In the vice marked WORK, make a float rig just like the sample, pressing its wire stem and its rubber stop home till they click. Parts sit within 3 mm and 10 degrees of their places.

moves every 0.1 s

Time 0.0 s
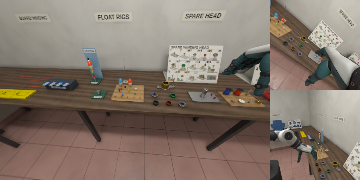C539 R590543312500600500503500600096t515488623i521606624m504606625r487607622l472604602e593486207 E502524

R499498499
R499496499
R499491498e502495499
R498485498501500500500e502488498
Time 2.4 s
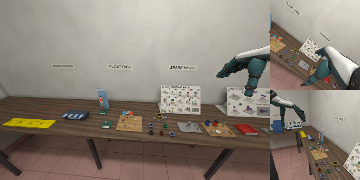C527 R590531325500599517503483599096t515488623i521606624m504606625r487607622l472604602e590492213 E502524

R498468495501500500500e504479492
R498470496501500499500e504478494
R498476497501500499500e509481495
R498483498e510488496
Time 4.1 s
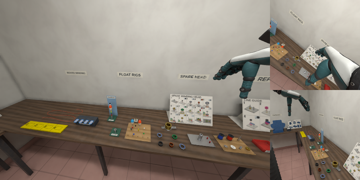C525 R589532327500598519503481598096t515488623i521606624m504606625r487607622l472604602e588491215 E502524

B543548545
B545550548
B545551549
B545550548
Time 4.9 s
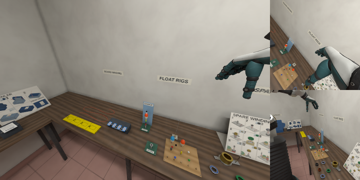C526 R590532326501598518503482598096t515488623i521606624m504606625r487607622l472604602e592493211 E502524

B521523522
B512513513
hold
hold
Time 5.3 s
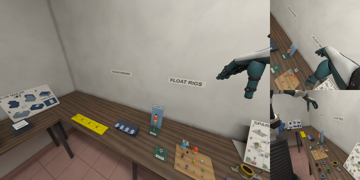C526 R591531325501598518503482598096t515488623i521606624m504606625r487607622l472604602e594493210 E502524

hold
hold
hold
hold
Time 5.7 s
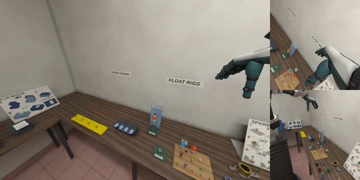C525 R590531326500598519503481598096t515488623i521606624m504606625r487607622l472604602e590492213 E502524

hold
hold
hold
E496502
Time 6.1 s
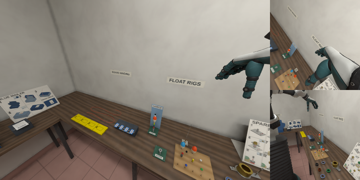C525 R590532326500598519503481598096t515488623i521606624m504606625r487607622l472604602e591493213 E502524

E476511
E444525
R497499501 E411539
E390548
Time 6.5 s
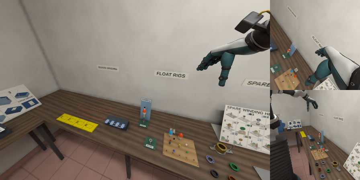C530 R572530340497598519486481597096t515488623i521606624m504606625r487607622l472604602e592491228 E492529

E389549
E408541
E442526
hold
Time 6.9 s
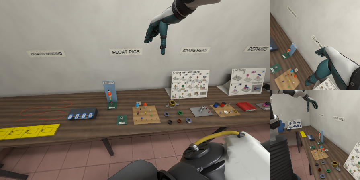C540 R521526359490598516448481583096t515488623i521606624m504606625r487607622l472604602e584487265 E468539

hold
hold
hold
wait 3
Ri499500500m500491500r500498500
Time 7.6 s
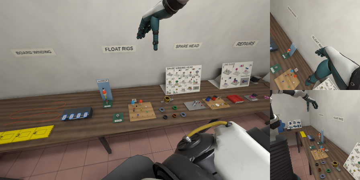C541 R516526360489598515445481581096t515488623i521606624m504606625r487607622l472604602e583486268 E466540

Ri497500500m500470494r500475500l501490505
Ri495500500m501447474r501445484l504460505
Ri495500500m502450453r502441459l507438483
Rm502471457r502462446l506448456
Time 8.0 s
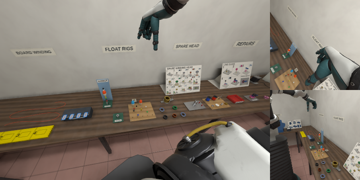C541 R516526360489598515445481581076t515488623i516605624m505552599r488552605l476562606e583486268 E466540

Rr501488462l503476456
Rl500498474
Rm500499498l500501494
Rr501500499l501500498
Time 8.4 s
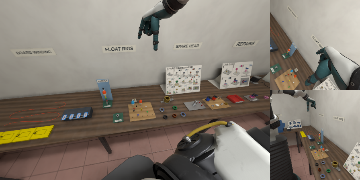C541 R516526360489598515445481581072t515488623i515605624m506544574r490540567l479538562e583486268 E466540

Rl501500498
R498500501
R497504505499499500500
R497509509498497501500
R497514513497496502500
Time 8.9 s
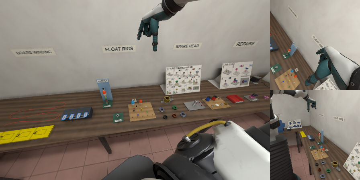C541 R516528362489598514444482581072t515488623i515605624m506543574r490540566l479539560e583487271 E466540

R497519516497496502500
R497525519496496503500
R497531522495496504500
R497537524495495504500
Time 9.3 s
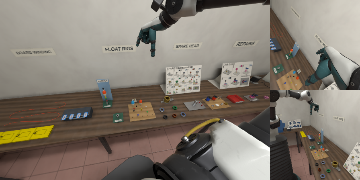C541 R515538369484598508440484578072t515488623i515605624m506543574r490540566l479539560e587494283 E466540

R499543525495495504500
R501549525494496505500
R503556524493497505500
R505561522493497506500
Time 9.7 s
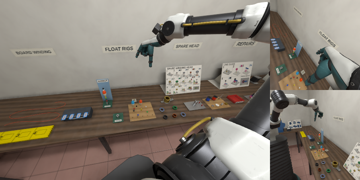C541 R516558378477597497436487576072t515488623i515605624m506543574r490540566l479539560e591507298 E466540

R507566519494498505500
R510570515493500505500
R512573511493501505500
R515574506493501505500
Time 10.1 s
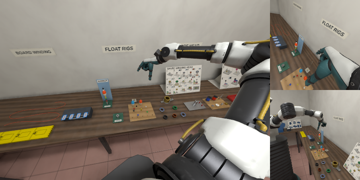C541 R520585385469594487436489576072t515488623i515605624m506543574r490540566l479539560e596527308 E466540

R516576500494502504500
R517572495494503503500
R518570491494504502500
R518564488494503501500
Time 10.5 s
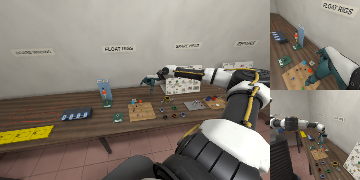C541 R526616384464591480439493579072t515488623i515605624m506543574r490540566l479539560e600549310 E466540

R517558485495503501500
R515551483496503501500
R514543484497503500500
R511535486497503500500
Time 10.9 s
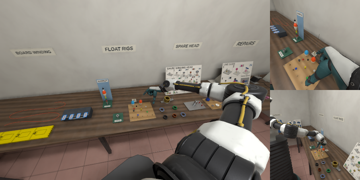C541 R533638378461589475443498582072t515488623i515605624m506543574r490540566l479539560e603562307 E466540

R508525489497502500500
R505514492
R503506495
hold
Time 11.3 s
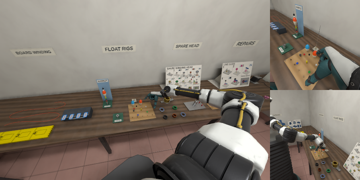C541 R535645375461588474444500583072t515488623i515605624m506543574r490540566l479539560e603567305 E466540

hold
hold
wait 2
R498496499
hold
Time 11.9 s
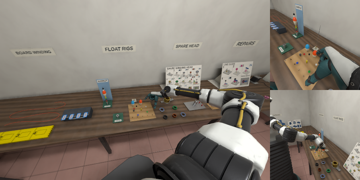C541 R535645375461588474444500583072t515488623i515605624m506543574r490540566l479539560e603566305 E466540

R498497498
hold
hold
hold
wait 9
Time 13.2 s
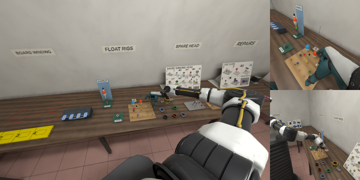C541 R535645374461588474444500583072t515488623i515605624m506543574r490540566l479539560e603565305 E466540

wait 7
R499498500t500501501i500498501
R496499505t500512502i500483502
R493501511500501500500t500512501
R489503518500502500500t500513501i500487500
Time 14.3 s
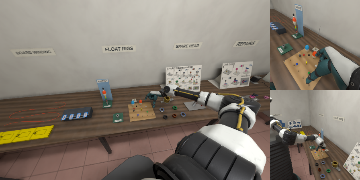C541 R534645377461588474444500583057t515495624i515591626m506543574r490540566l479539560e603576303 E466540

R486504522i500491499
R483504525500502499500i500489500
R482505527t500503498i500488500
R482505528501502500500t500507499i500488500
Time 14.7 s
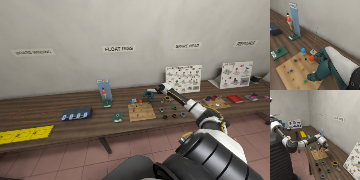C541 R528647387461588474446501584042t515504625i515578625m506543574r490540566l479539560e589599304 E466540

R482505528501502500500t500510500i500488500
R483504527t500511500i500495500
R483504527500502499500t500511500i500495500
R483504527t500510500i500496500
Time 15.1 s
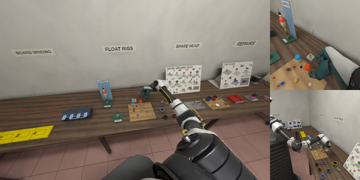C541 R522650398460588475448500585024t515517625i515569626m506543574r490540566l479539560e571607311 E466540

R484505526501502500500t500511500
R484505523501502500500t500503499i500495499
R485506519t501512497i502486496m500500498r500500498l500501498
R484509514501502499500t500502499i500498499m500500501r499500500l500500499
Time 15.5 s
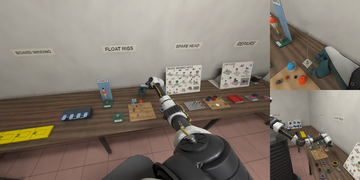C541 R515653408459588476450500586011t515526624i516561624m506543574r490540566l479539559e556606319 E466540

R485512508t501510498i501494498m500500499r500500498l500500499
R485514503t499498501i498508502m500500501r500500501l500500501
R487512500500501500500t500501500i500501500r500501500
R487511497500501500500t499496502i499507502r500500501
